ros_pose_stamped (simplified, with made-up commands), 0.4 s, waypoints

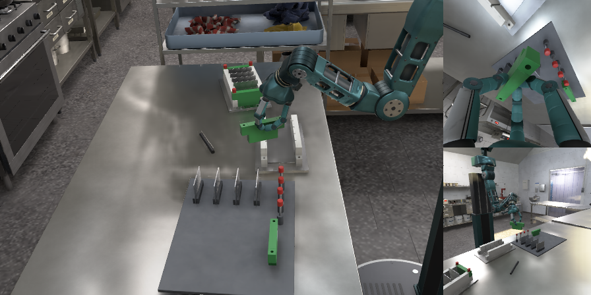R 502 -16 215, 34 8 -94, -31 95 -3, 14, tips 0 -26 152, 9 5 150, -9 5 149. Base. Camera 490 1200 953, 9 -83 -55, -100 -7 -6
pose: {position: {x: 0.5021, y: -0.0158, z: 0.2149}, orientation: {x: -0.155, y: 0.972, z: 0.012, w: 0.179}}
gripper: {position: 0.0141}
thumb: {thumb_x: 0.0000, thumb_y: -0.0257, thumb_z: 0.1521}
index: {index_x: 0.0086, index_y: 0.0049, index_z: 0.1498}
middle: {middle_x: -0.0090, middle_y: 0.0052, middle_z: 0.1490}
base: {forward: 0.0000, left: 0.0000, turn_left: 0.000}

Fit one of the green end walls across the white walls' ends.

pose: {position: {x: 0.4443, y: -0.0877, z: 0.1319}, orientation: {x: -0.003, y: 0.984, z: -0.020, w: 0.178}}
gripper: {position: 0.0000}
thumb: {thumb_x: 0.0000, thumb_y: -0.0039, thumb_z: 0.1414}
index: {index_x: 0.0043, index_y: -0.0082, index_z: 0.1446}
middle: {middle_x: -0.0070, middle_y: -0.0068, middle_z: 0.1455}
base: {forward: 0.0001, left: 0.0000, turn_left: 0.000}
